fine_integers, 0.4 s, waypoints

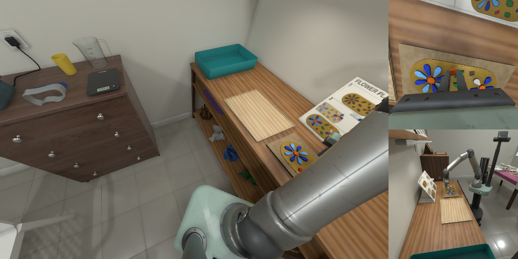R 452 -292 71, 1 0 -100, -49 -87 0, 14. Base. Camera -1 177 641, 52 21 -82, 38 -93 0
45187,-29220,7107,30399,-7922,110,1420,0,0,0

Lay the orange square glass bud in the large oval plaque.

39718,-32694,4906,30611,-6915,29,1060,-6,0,-3
